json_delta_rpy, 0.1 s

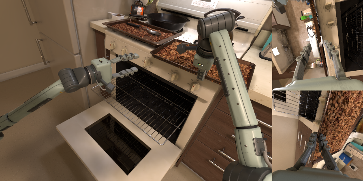R 525 -615 941, 42 -38 -82, 62 -54 57, 8. L 585 -351 942, 54 -84 0, 0 0 -100, 48. Camera 78 -314 1220, 77 -9 -63, -5 -100 9

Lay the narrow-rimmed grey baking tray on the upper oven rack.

{"right": {"position": {"x": -10.1, "y": 10.4, "z": 0.6}, "rotation": {"roll": -0.1, "pitch": 0.0, "yaw": -0.2}, "grip": 0.00}, "left": {"position": {"x": 1.9, "y": -3.2, "z": -0.1}}}
